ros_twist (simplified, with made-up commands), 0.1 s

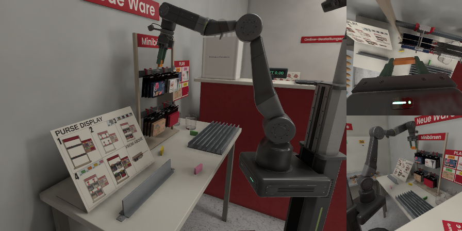R 581 -248 496, 24 -6 -97, -20 -98 1, 55. Base. Camera 534 813 524, -2 -96 -29, -100 2 1

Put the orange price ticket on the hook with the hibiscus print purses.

twist: {linear: {x: 0.035, y: -0.117, z: 0.019}, angular: {x: 0.05, y: 0.01, z: -0.69}}
gripper: {position: 0.046}
cmd_vel: {linear: {x: 0.000, y: 0.000}, angular: {z: 0.00}}
